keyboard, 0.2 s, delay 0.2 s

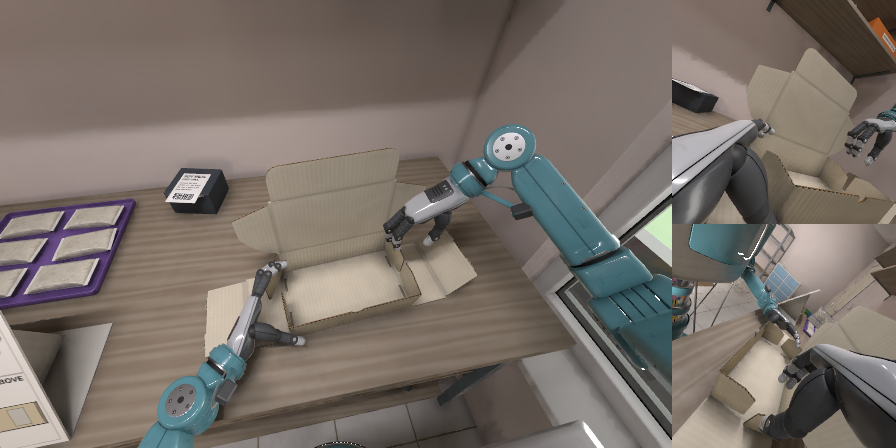R 149 428 343, -9 100 -1, -98 -9 -16, 50, tips 15 14 125, 21 79 126, 4 80 125. L -68 494 244, 90 23 36, 30 26 -92, 96, tips -20 13 113, 21 -129 107, 0 -139 103. Base. Head -11 48. Camera 557, 0 74 67, 100 0 0

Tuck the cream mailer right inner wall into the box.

R> d40 f8 w14 e1 x5 thumb -1 -19 4 index 0 11 2 middle 0 6 2
